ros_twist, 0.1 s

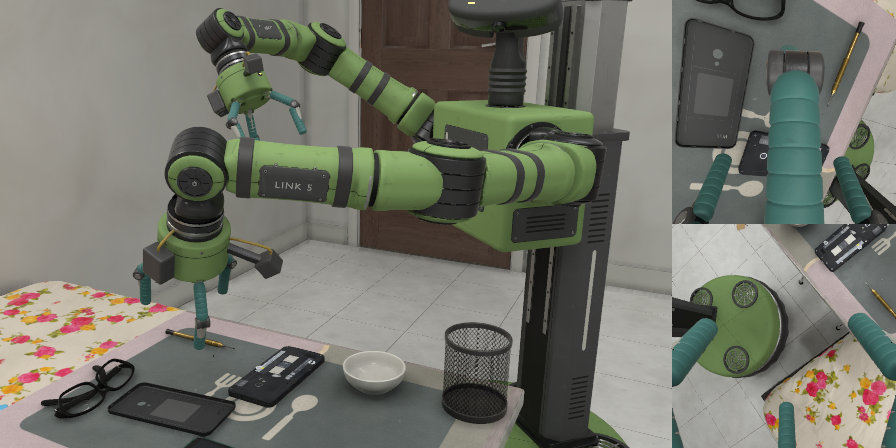R 466 -27 276, -27 52 -81, 82 56 9, 102. L 634 222 112, 7 -40 -91, 9 -91 40, 102. Camera 683 1007 446, -29 -92 -27, -95 30 0

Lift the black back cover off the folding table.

right_twist: {linear: {x: 0.000, y: -0.001, z: 0.000}, angular: {x: 0.00, y: 0.00, z: 0.00}}
right_gripper: {position: 0.102}
left_twist: {linear: {x: 0.055, y: 0.085, z: -0.134}, angular: {x: 0.68, y: -0.45, z: -0.48}}
left_gripper: {position: 0.102}
